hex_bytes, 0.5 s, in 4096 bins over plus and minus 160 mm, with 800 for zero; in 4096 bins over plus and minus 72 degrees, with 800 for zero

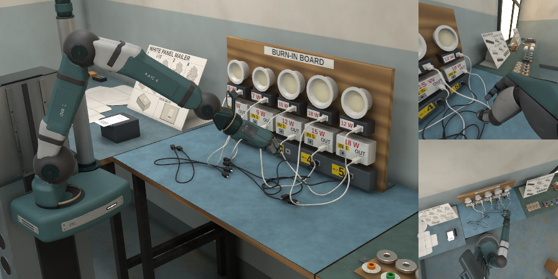R 143 637 1464, 39 76 52, 75 7 -66, 14, tips 15 26 124, 15 68 125, 6 43 74. Base. Camera 802, -2 38 93, 100 5 0

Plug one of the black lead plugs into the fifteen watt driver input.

51490DB457E57A67A4D9B800800800800800800800800800800800800
